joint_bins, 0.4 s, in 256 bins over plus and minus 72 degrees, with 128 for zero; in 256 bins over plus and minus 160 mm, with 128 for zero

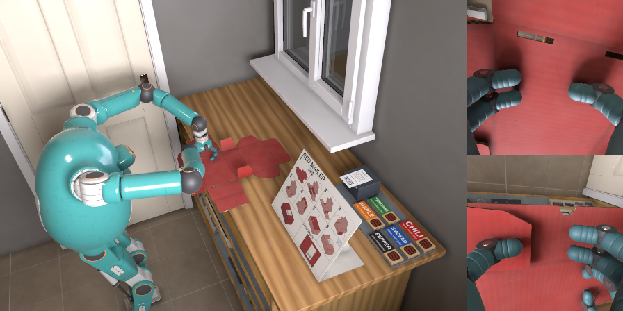R joints 89 33 -89 96 85 -54 -18, 416 54 14, 1 31 -95, -17 94 31, 44, tips 0 -31 129, 12 31 131, -12 30 131. L joints 87 46 -89 83 90 -68 -116, 513 150 3, 1 -3 -100, 99 16 0, 45, tips 0 31 129, 12 -31 131, -12 -31 131. Torso joints 477. Base. Camera 175 -1460 1389, 22 74 -64, 93 -35 -8

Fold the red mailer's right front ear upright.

129 138 130 143 125 129 132 90 128 128 128 128 128 128 128 128 128 128 128 128 128 128 128 128 100 128 129 129 128 128 128 128 128 128 128 128 128 128
